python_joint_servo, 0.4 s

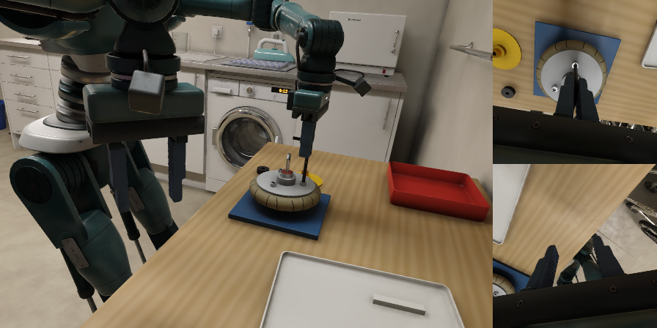R joints 72 96 -77 125 -92 85 -100, 307 -410 182, 0 0 -100, -77 -64 1, 49. L joints 87 -4 -99 65 -88 81 -123, 482 -83 142, 0 -1 -100, -21 -98 1, 5. Torso joints 437. Base. Camera 463 -737 371, -14 91 -38, 98 17 6
right.servo_j([1.251, 1.678, -1.351, 2.188, -1.601, 1.476, -1.745])
right.gripper.move(0.049)
left.servo_j([1.527, -0.064, -1.724, 1.140, -1.544, 1.406, -2.150])
left.gripper.move(0.005)
torso.move(0.437)
base.move(0.000, 0.000, 0.000)

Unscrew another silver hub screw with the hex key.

right.servo_j([1.250, 1.678, -1.353, 2.188, -1.603, 1.474, -1.744])
left.servo_j([1.538, -0.087, -1.749, 1.104, -1.511, 1.399, -1.230])
left.gripper.move(0.000)
torso.move(0.438)
